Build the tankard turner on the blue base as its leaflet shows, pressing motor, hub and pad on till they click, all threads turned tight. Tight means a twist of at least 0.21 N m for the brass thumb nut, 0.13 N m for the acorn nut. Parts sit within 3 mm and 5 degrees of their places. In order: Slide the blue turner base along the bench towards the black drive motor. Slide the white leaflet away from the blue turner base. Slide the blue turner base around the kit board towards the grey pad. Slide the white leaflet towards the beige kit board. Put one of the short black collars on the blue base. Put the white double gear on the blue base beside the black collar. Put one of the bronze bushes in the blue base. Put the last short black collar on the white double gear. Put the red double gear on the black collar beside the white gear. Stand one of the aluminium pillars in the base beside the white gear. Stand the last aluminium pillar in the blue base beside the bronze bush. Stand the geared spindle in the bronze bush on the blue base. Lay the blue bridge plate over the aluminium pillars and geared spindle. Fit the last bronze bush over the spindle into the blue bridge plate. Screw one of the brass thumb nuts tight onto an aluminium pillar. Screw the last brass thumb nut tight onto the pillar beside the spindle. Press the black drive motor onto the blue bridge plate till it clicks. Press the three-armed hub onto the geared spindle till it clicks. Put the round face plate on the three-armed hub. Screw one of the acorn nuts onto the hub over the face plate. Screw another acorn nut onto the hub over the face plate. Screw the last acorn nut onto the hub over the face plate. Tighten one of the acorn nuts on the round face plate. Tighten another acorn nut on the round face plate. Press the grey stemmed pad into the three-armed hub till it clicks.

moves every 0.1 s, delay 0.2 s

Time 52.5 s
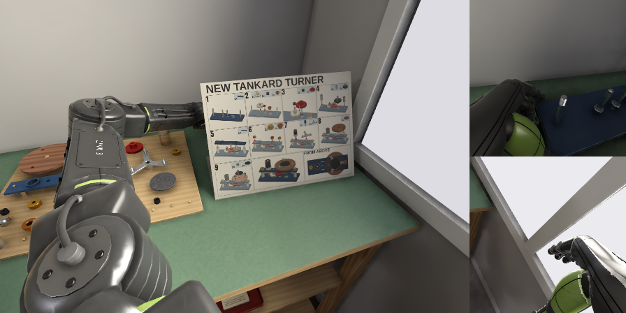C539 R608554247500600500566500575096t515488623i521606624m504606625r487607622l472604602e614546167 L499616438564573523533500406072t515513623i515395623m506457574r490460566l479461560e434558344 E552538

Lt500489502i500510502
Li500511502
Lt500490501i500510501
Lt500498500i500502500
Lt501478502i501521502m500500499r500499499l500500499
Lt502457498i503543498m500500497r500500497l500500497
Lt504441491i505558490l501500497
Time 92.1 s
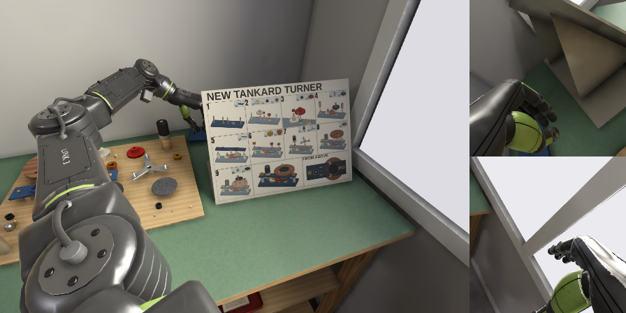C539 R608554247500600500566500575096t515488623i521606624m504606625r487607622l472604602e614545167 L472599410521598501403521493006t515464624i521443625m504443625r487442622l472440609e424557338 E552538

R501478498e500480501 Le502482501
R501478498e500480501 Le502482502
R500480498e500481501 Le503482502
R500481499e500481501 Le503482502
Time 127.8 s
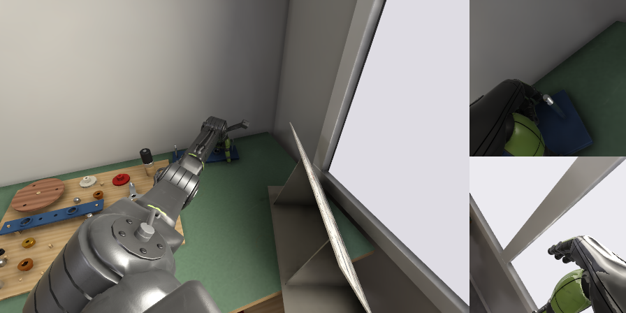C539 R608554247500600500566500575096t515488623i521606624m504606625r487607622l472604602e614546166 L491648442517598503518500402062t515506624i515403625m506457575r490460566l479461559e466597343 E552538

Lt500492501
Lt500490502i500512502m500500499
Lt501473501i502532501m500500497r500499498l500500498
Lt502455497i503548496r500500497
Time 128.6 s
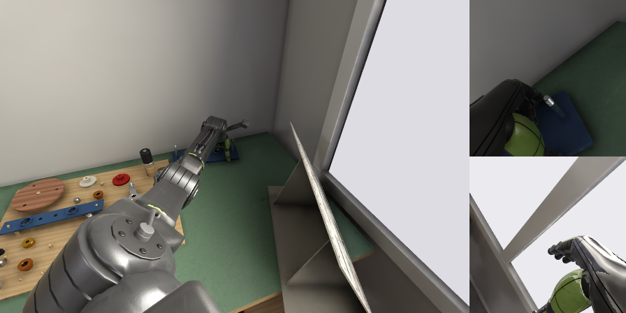C539 R608554247500600500566500575096t515488623i521606624m504606625r487607622l472604602e614546166 L491647442517598503518500402057t516503624i515405626m506456571r490460563l479461557e466597343 E552538

Lm500500497r500500497l500500498
L500500499501501500500
L500498499m500500497r500499497l500499498
L500496499
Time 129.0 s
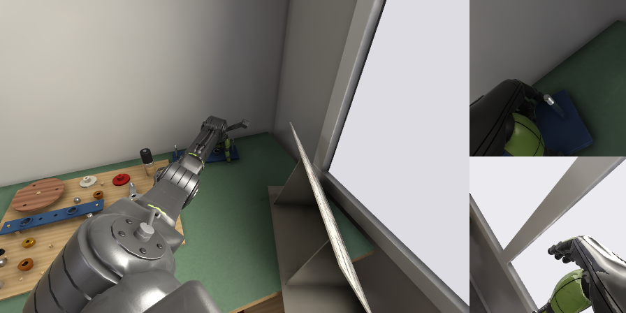C539 R608554247500600500566500575096t515488623i521606624m504606625r487607622l472604602e614546166 L491647442517598503518499402057t516502625i516404626m506456567r490460560l479460554e466596343 E552538

L500494499i503549494m500500497r500499498l500499498
L500492499
L501490497501501500500
L502489494501503500500m500499499r499499499l500499499
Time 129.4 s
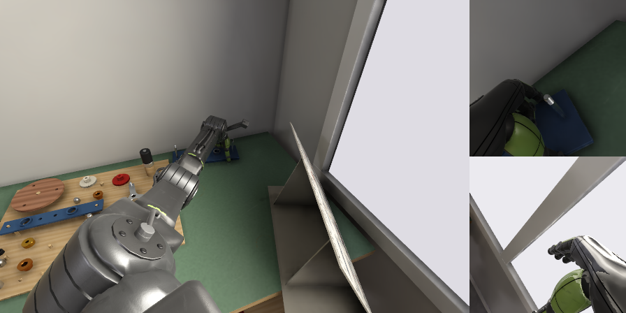C539 R608554247500600500566500575096t515488623i521606624m504606625r487607622l472604602e614546166 L491647441517598502518499402057t516502625i515404626m506456564r490459557l479459552e465597342 E552538

L502489491502504499500
L502489488502505499500
L503490486501507500500r500498499
L503487484501508500500
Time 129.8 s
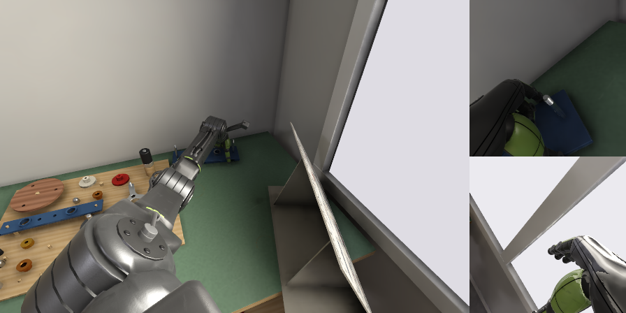C539 R608554246500600500566500575096t515488623i521606624m504606625r487607622l472604602e614546165 L492647438518598502512500401057t515502625i515404626m506455563r490458557l478458551e461600339 E552538

L503488483501508500500
L504490483501508500500
L504493483500508500500
L504492483500508499500
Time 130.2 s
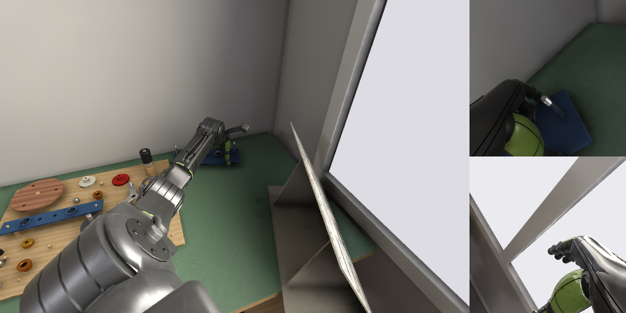C539 R608554246500600500566500575096t515488623i521606624m504606625r487607622l472604602e614546165 L493645431517599500501500400057t515502625i515404626m506455563r490457556l478458551e455603336 E552538

L503492483501508499500
L503492483501508499500
L503492483500508500500
L503492483500509500500
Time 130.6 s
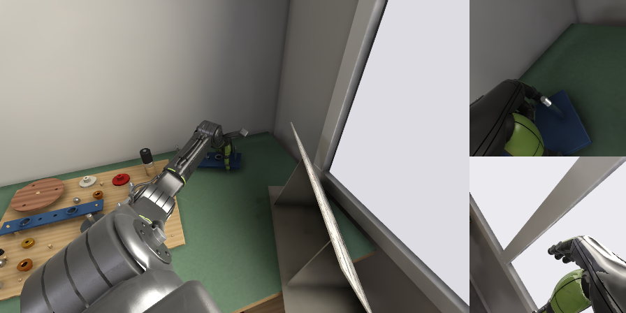C539 R608554246500600500566500575096t515488623i521606624m504606625r487607622l472604602e614546165 L494645425518598498489500401057t513502624i514404626m506455563r490457556l478458551e450606332 E552538

L503493483501509499500
L503493482501508499500
L503493482500508500500
L502492482500508500500t507452494
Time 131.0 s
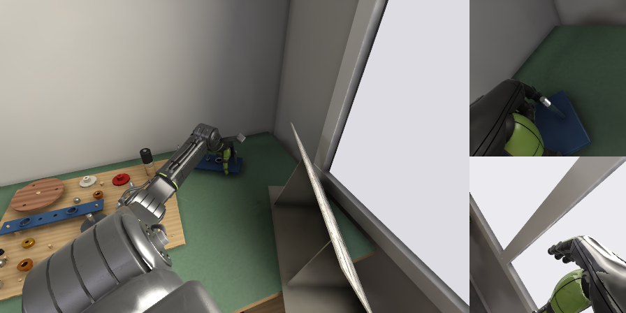C539 R608554247500600500566500575096t515488623i521606624m504606625r487607622l472604602e614546165 L495645418517598496477500403057t513501624i514404625m506455563r490457556l478458551e445607329 E552538

L501493482500509499500
L501493482500509499500
L501493482500508499500
L501493482500508499500
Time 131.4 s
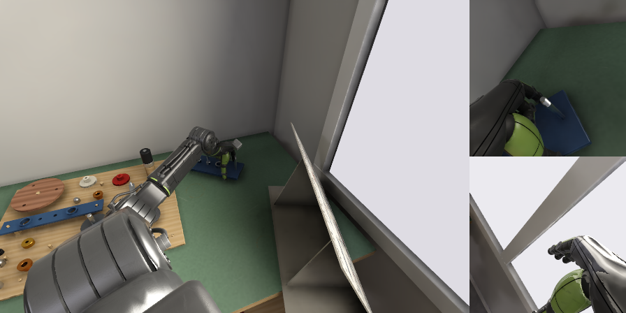C539 R608554247500600500566500575096t515488623i521606624m504606625r487607622l472604602e614546165 L495645411516598494465500406057t513501624i514404625m506455563r490457556l478458551e440608326 E552538

L501493482500508500500
L500493482500508500500
L499493482500508499500
L499493482500508499500
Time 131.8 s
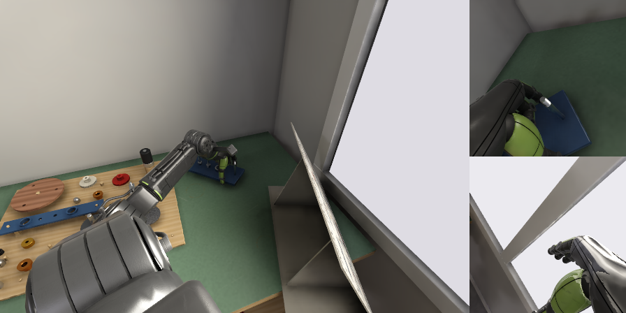C539 R608554247500600500566500575096t515488623i521606624m504606625r487607622l472604602e614546165 L494645404515598492454500411057t513502624i514404625m506455563r490457556l478458551e435608323 E552538

L499493482500508500500
L499493482500508500500
L499494482500507499500
L500494482500507499500t508452494i505550494
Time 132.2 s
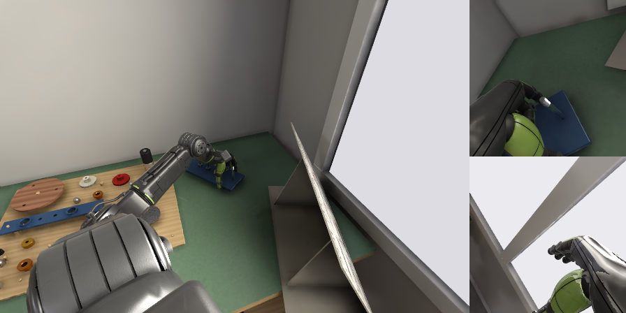C539 R608554247500600500566500575096t515488623i521606624m504606625r487607622l472604602e614546165 L493644398514599491444500417057t513502624i514404625m506455563r490457556l478458551e431608320 E552538

L500494483500507500500
L500493485500506499500
L500494488499504499500
L501494491499502500500
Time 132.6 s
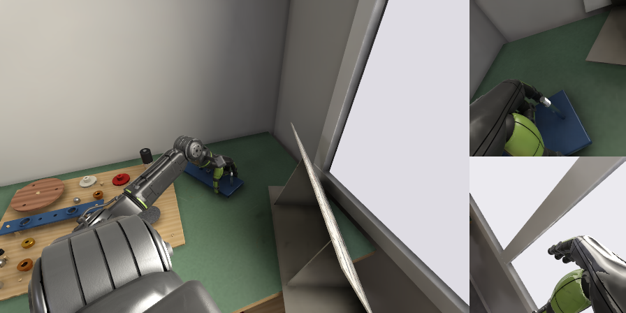C539 R608554247500600500566500575096t515488623i521606624m504606625r487607622l472604602e614546165 L492644392514599489436501423057t514502624i515404626m506455563r490457556l478458551e428609316 E552538

L501494494500501500500
hold
hold
hold
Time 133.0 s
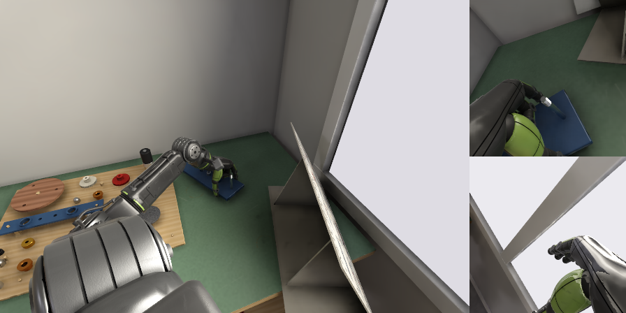C539 R608554247500600500566500575096t515488623i521606624m504606625r487607622l472604602e614546165 L492644390513598489434500424057t514502625i515404626m506455563r490457556l478458551e427609316 E552538

L500494495500501499500
L500494492500502499500
L499494488500504500500
L499494485499505500500
L499494481499506500500t508451494i503550494
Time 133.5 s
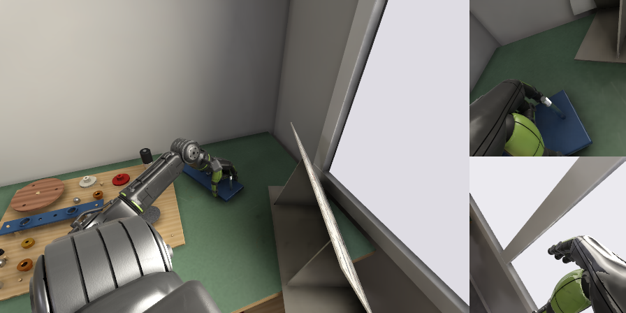C539 R608554247500600500566500575096t515488623i521606624m504606625r487607622l472604602e614546165 L491644388513599489432500427057t514502625i515404626m506455563r490457556l478458551e426609314 E552538

L500494479500507499500
L500495477500508499500
L500495476499507500500
L500494477499506500500
